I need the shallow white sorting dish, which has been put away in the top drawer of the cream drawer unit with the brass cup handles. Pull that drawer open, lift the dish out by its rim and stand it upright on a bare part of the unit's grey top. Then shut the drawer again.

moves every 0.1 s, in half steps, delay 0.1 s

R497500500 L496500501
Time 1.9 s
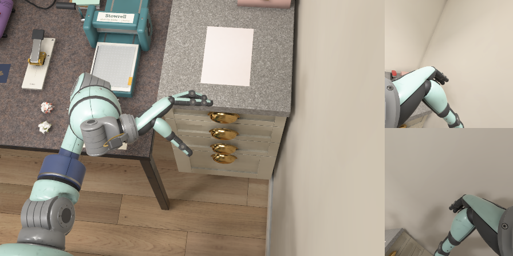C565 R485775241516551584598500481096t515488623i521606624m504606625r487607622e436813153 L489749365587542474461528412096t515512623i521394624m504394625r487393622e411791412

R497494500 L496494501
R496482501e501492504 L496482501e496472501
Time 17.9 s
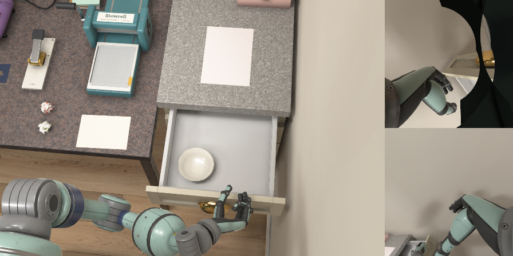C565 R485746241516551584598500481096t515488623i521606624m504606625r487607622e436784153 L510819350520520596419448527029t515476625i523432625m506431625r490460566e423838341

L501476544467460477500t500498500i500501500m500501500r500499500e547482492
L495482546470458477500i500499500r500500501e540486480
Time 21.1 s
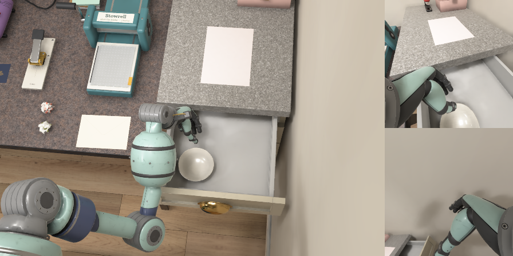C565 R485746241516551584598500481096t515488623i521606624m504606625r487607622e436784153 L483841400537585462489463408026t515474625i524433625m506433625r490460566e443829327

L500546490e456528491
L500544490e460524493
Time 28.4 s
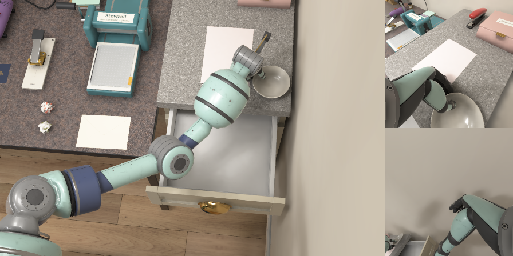C565 R485746241516551584598500481096t515488623i521606624m504606625r487607622e436784153 L529822440555584504573455448019t515470625i524437626m506436626r490460565e466787364

L479456496506504505500
L478454474514508515500
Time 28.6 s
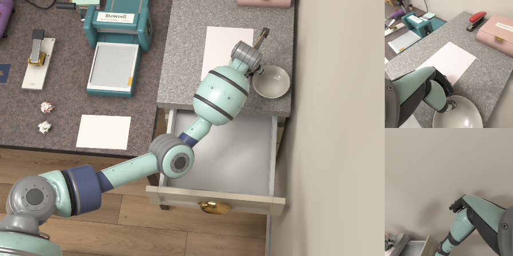C565 R485746241516551584598500481096t515488623i521606624m504606625r487607622e436784153 L527817441554584505573457447019t516470625i524437626m506436626r490460566e466787363

L480462445522512519500
L480472417529518518500
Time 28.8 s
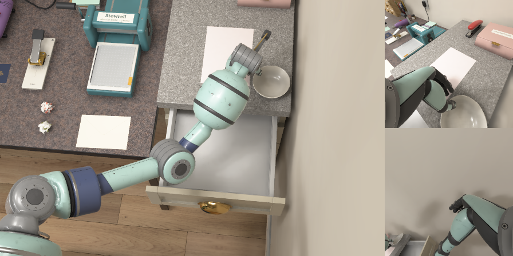C565 R485746241516551584598500481096t515488623i521606624m504606625r487607622e436784153 L525813435548587510573467440019t516470625i524437626m506436626r490460566e467791357

L482484398532522519500
L485492391532522516500
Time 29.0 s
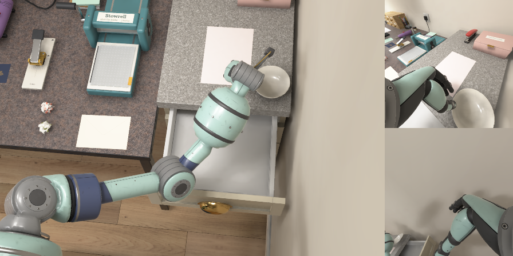C565 R485746241516551584598501481096t515488623i521606624m504606625r487607622e436784153 L523811424543589517570480431019t516470625i524437626m506436626r490460566e465801348

L486498390532522516500e466574425
L488504388532524516500e458570434
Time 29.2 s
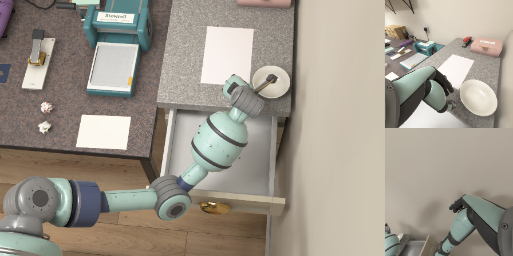C565 R485746241516551584598500481096t515488623i521606624m504606625r487607622e436784153 L522811412540588525564492424019t516470625i524437626m506436626r490460566e461810339

L491508389533524517500
L494512389533524517500
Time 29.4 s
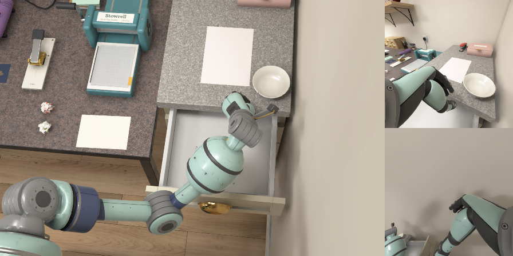C565 R485746241516551584598500481096t515488623i521606624m504606625r487607622e436784153 L521811400537587532557506418019t516470625i524437626m506436626r490460566e455818332

L495516391531524517500
L495520391532524519500
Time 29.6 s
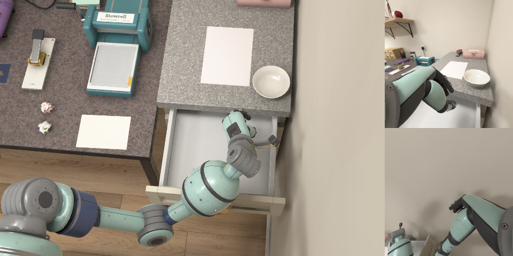C565 R485746241516551584598501481096t515488623i521606624m504606625r487607622e436784153 L521813391535586538550517415019t516470625i524437626m506436626r490460566e452821329

L496524392532524519500e453536471
L497528394530526520500e456530496
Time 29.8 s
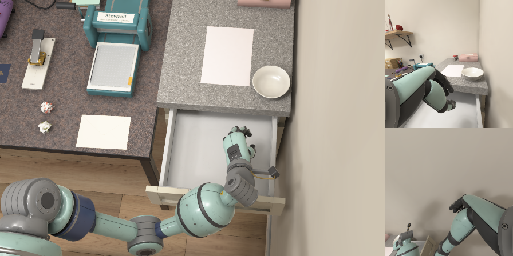C565 R485746241516551584598500481096t515488623i521606624m504606625r487607622e436784153 L520816376533582547538534414019t516470625i524437626m506436626r490460566e442829322

L497534397530526523500e462524499
L499540400530524523500e469518486
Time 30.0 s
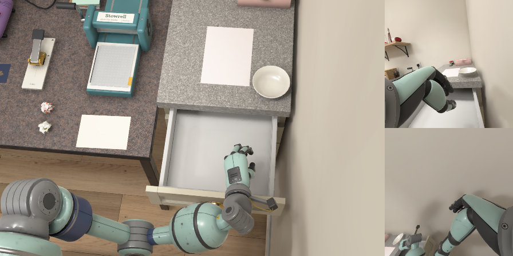C565 R485746241516551584598500481096t515488623i521606624m504606625r487607622e436784153 L520818367532580551529543415019t516470625i524437626m506436626r490460566e439831322

L501548402527524522500e479512496
L500552404525524523500e486508505
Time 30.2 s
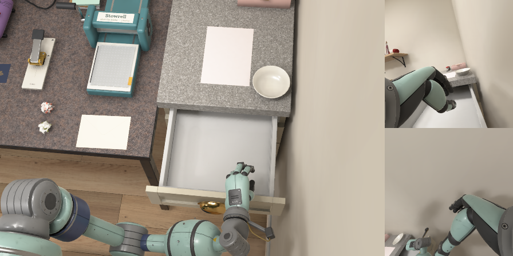C565 R485746241516551584598500481096t515488623i521606624m504606625r487607622e436784153 L520824353530575559514557419019t516470625i524437626m506436626r490460566e432835321

L499562413525524526500e489504496
L499572420523524527500
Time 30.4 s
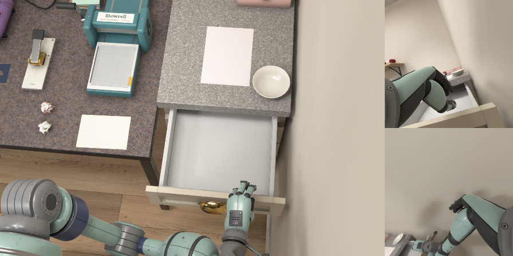C565 R485746241516551584598500481096t515488623i521606624m504606625r487607622e436784153 L520831344528572564501566425019t516470625i524437626m506436626r490460566e430836322

L501578439518522527500
L503584465511518524500
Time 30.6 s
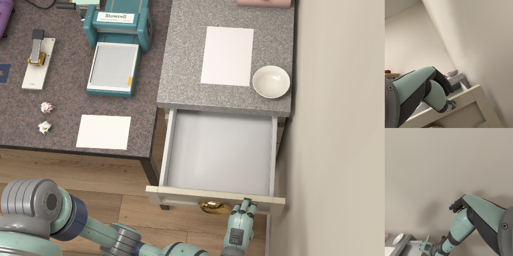C565 R485746241516551584598500481096t515488623i521606624m504606625r487607622e436784153 L520840336526570567487571431019t516470625i524437626m506436626r490460566e427837320

L503570498506510518500
L503544530500504510500
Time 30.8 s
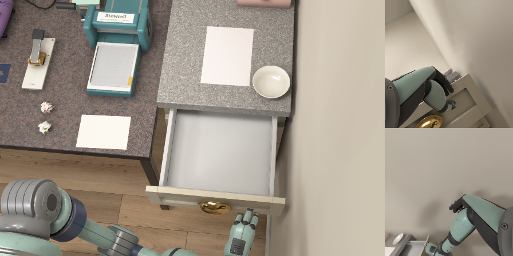C565 R485746240516551584598500481096t515488623i521606624m504606625r487607622e436784153 L521848335524569568479572434019t516470625i524437626m506436626r490460566e426838320

L504520552
L504508558
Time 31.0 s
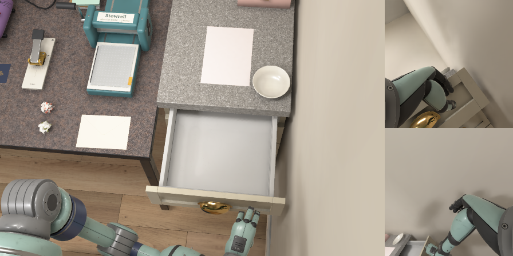C565 R485746241516551584598500481096t515488623i521606624m504606625r487607622e436784153 L522851341523570568477571434018t516470625i524437626m506438625r490460566e426838323

L504506568502500499500
L507514588m500496501e517494552
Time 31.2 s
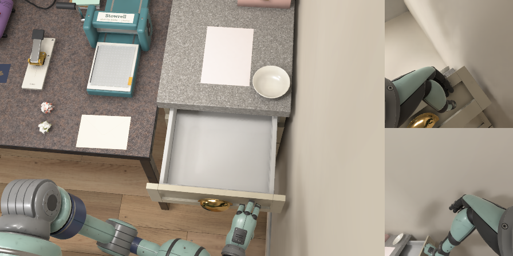C565 R485746240516551584598500481096t515488623i521606624m504606625r487607622e436784153 L522852347523569568478572434017t516470625i524437626m506440624r490460566e425838327

L509518601503500498500m500495501e523488573
L510518608503500498500e520484570
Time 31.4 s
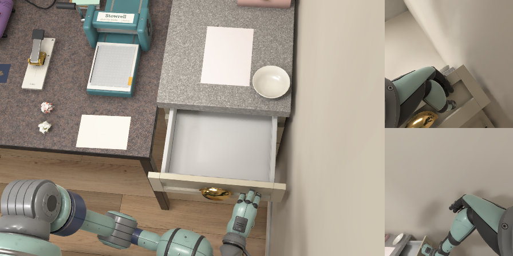C565 R485746240516551584598500481096t515488623i521606624m504606625r487607622e436784153 L524854357524568569478573436017t516470625i524437626m506439624r490460566e426838335

L509516611504500499500m500494502e517486552
L506518611504498499500e516486538
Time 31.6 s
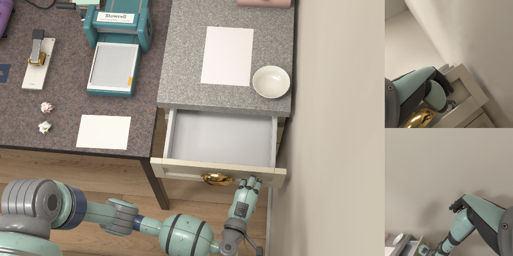C565 R485746241516551584598500481096t515488623i521606624m504606625r487607622e436784153 L525855365524567570478574437018t516470625i524437626m506438624r490460566e426837339

L507518608503498498500m500495502
L508518610503500498500
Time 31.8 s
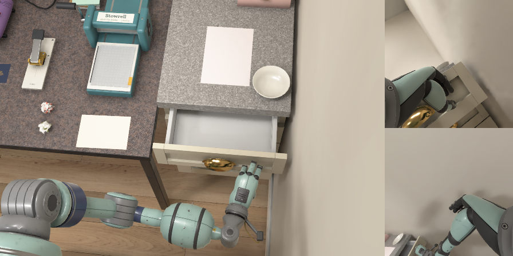C565 R485746240516551584598500481096t515488623i521606624m504606625r487607622e436784153 L526857377524565572479576438019t516470625i524437626m506436625r490460566e426837344

L508518607503500498500
L507514605503500498500
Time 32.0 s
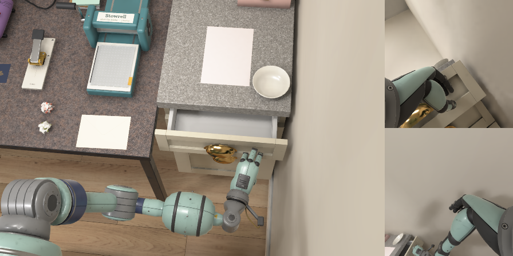C565 R485746241516551584598500481096t515488623i521606624m504606625r487607622e436784153 L528860391525563573479577440019t516470625i524437626m506435626r490460566e427834351

L505508596
L504502588m499498500
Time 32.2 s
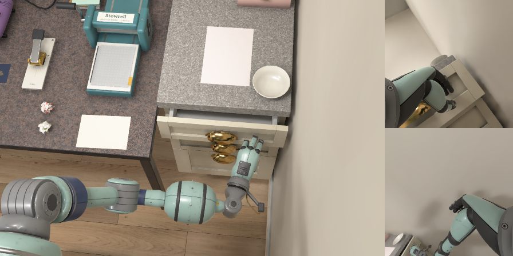C565 R485746241516551584598500481096t515488623i521606624m504606625r487607622e436784153 L529861401525562574479578441020t516470625i524437626m507434626r490460566e428832355

L503498570m499499500
L502498552
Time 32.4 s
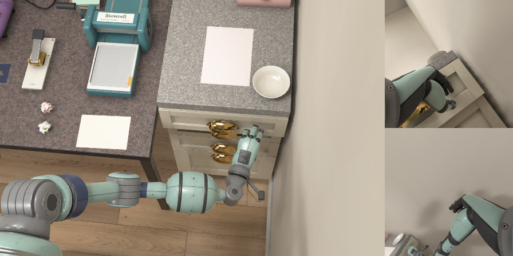C565 R485746241516551584598500481096t515488623i521606624m504606625r487607622e436784153 L530861409525563574479578441020t516470625i524437626m506435626r490460566e429830358

L499498538m500499500
L500496533m500501500
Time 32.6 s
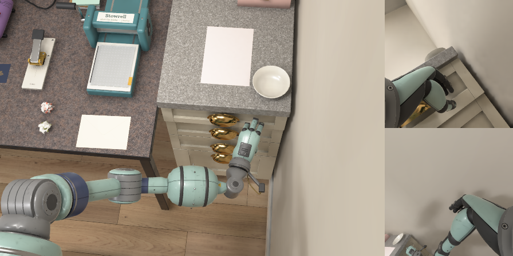C565 R485746241516551584598500481096t515488623i521606624m504606625r487607622e436784153 L530862413525563574479578441020t516470625i524437626m506434626r490460566e430829360

L499496521m501502500
L497496512
